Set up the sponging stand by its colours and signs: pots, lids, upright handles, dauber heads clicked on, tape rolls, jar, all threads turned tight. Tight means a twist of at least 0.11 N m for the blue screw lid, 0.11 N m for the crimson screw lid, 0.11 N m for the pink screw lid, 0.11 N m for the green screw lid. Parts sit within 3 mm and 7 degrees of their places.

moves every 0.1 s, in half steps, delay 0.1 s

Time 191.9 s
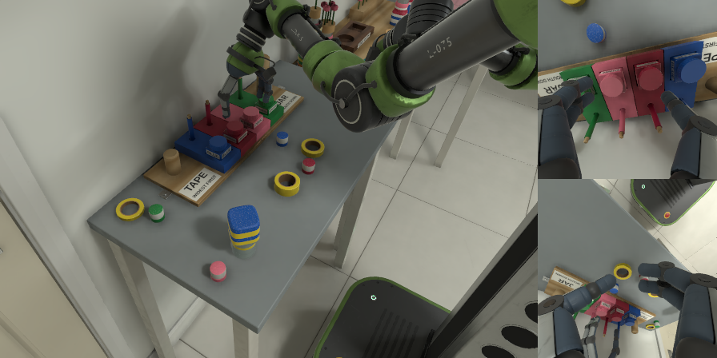C547 R558636439484599499521502402026t500478629i512521631m488520630e653606428 L491645447499600500423499436081t500550646i512452647m488452647e543593381

L535498494500516500500t500489500i500512500m500512500
L540500492501520498500t500489500i500512500m500512500
L544500493501522498500t500489500i500512500m500512500
L545502491500524500500t500488500i500512500m500512500
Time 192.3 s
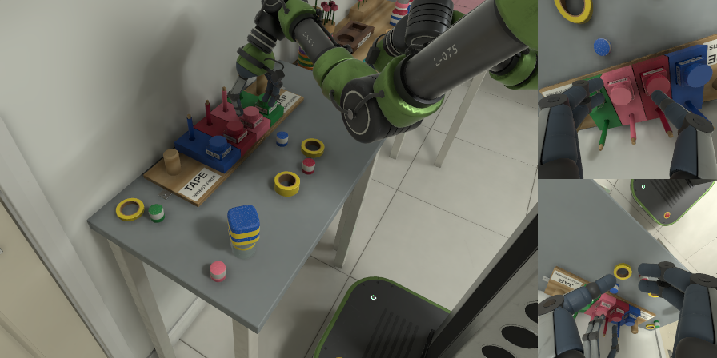C547 R558636439484599499521502402026t500478629i512521631m488520630e653606428 L497645447500600500416500445054t500537646i512466647m488466647e547596378

L545504491500526500500t500489500i500505500m500505500
L545512491500526500500t500494500i500505500m500505500
L540518492500526500500t500498499
L536526492500526500500t500497499i500505499m500505499
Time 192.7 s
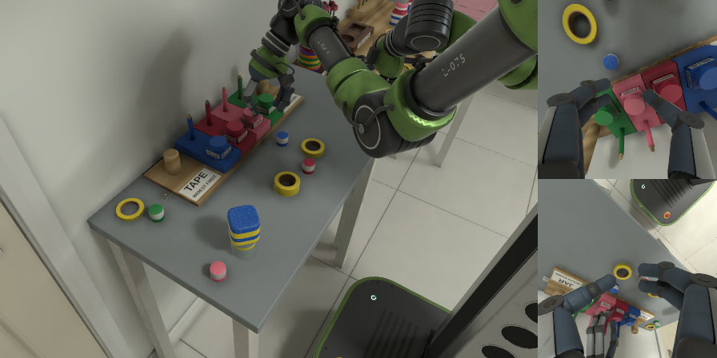C547 R558636439484599499521502402026t500478629i512521631m488520630e653606428 L504648446500600500409500458040t500529645i512472647m488472647e551599373

L532530493500524500500i500501500m500501500
L527530494500522500500t500496499i500502499m500502499
L525530495500520500500t500500501i500500501m500499500
L520526496502516501500i500500501
